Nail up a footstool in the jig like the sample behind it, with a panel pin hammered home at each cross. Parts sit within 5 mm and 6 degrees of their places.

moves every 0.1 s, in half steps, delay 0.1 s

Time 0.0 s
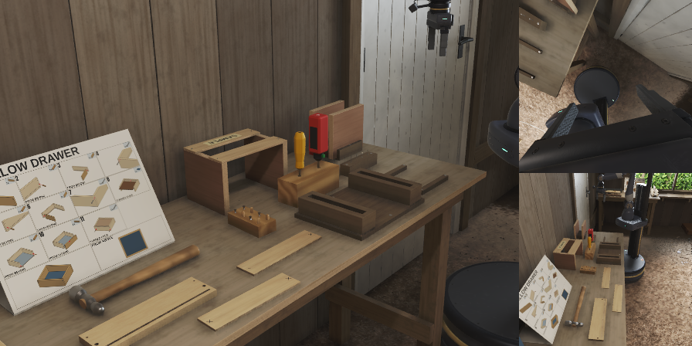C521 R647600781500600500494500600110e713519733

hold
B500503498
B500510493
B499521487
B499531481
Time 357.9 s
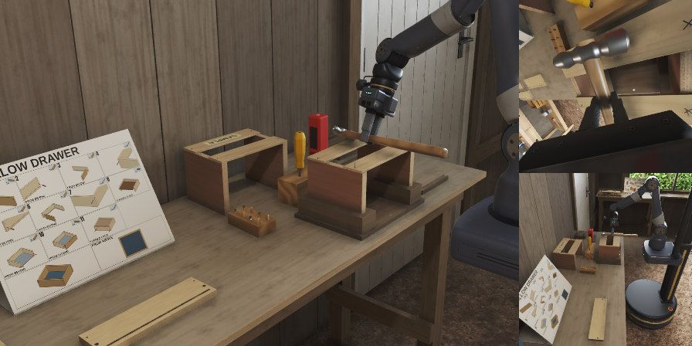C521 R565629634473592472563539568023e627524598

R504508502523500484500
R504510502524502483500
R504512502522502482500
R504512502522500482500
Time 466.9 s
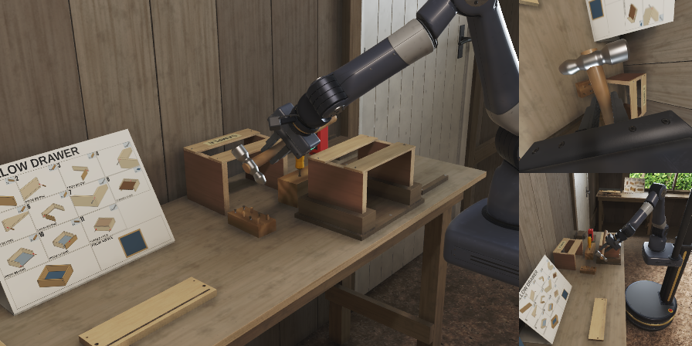C521 R500620588448570548442429540023e599529566

B512556500
B512556500
B511551501
B509541501
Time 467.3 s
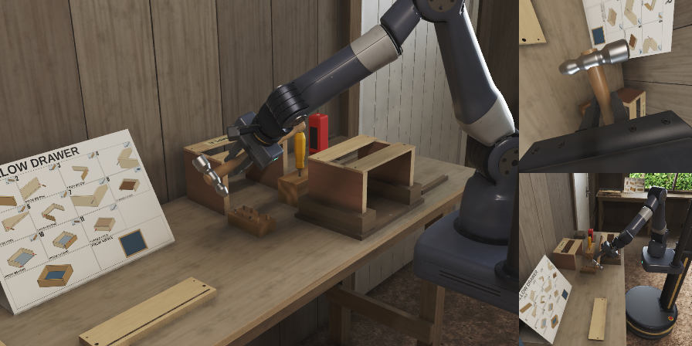C521 R477620571448570548441429540023e574529549

B506530500
B503515500
B503508500
B506513500
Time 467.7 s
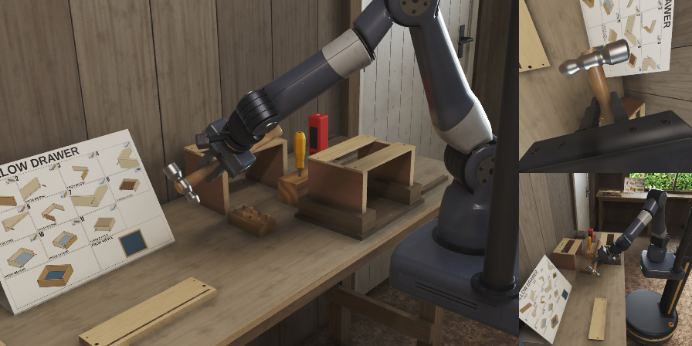C521 R468620565448570548441429540023e568529544

B512527500
B518541501
B521549501
B522552501
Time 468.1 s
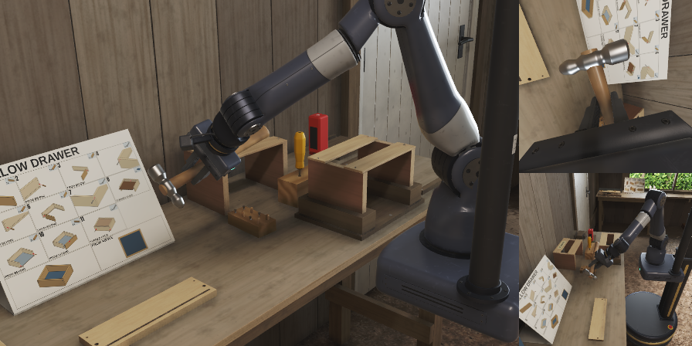C521 R455620559448570548441429539023e551529537

B521549500
B518543500
B514533501
B509520501
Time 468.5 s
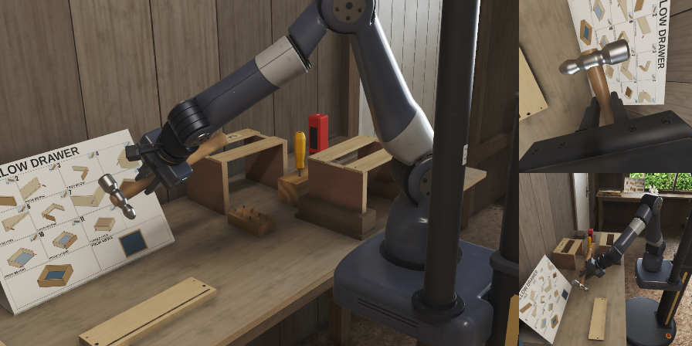C521 R435620550448570548441429539023e535529530

hold
hold
hold
hold
